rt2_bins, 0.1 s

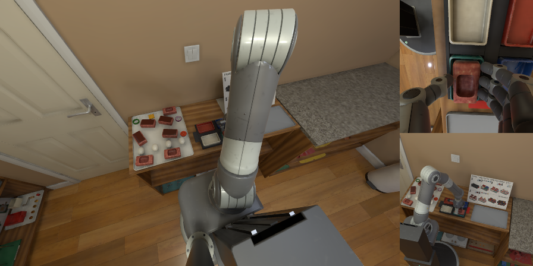R 397 -212 53, 0 0 -100, 100 -6 0, 50, tips 0 -38 176, 30 35 178, 0 35 178, -30 36 178. Base. Camera 6 132 789, 51 -19 -84, -34 -94 0

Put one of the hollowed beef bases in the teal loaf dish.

0 128 128 128 128 128 128 164 128 127 128 128 129 128 128 129 128 128 130 128 128 128 128
